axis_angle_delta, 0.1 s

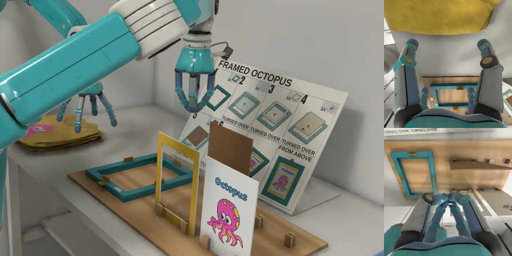R 528 -150 990, 1 0 -100, -60 -80 0, 2, tips 0 -8 122, 8 0 124, 0 7 124, -6 0 124. L 413 190 862, 0 -1 -100, 60 80 -1, 126, tips 0 72 123, 73 0 123, 0 -73 123, -73 0 123. Base. Camera -22 -1038 1300, 50 80 -33, 86 -51 7

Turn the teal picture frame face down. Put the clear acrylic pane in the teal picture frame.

right position: -0.8 4.9 -0.6; rotation: 0.34 -0.93 0.10 5.0; gripper: 0.0; thumb: 0.0 0.8 -0.5; index: -1.6 0.3 -1.0; middle: -0.2 -1.9 -1.3; ring: 1.9 0.3 -1.3
left position: -0.5 1.2 0.3; rotation: 0.82 0.56 -0.06 0.3; thumb: 0.0 0.0 0.0; middle: 0.0 -0.1 0.0
